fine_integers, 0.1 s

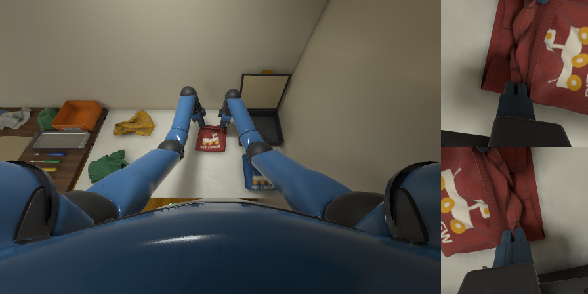R 617 -12 73, -6 21 -98, 99 -14 -9, 4. L 626 111 73, -10 -20 -97, -100 4 9, 2. Base. Head 0 63. Camera 94 0 811, 45 0 -89, 0 -100 0
61694,-1176,7340,-22284,-19153,-1439,356,62604,11131,7279,20351,-21048,1168,242,0,0,0,25,10983

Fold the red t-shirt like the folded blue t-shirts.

62784,-1372,6093,-22096,-18883,-842,78,63692,11225,6031,20203,-20773,537,78,-2,3,1,25,10982
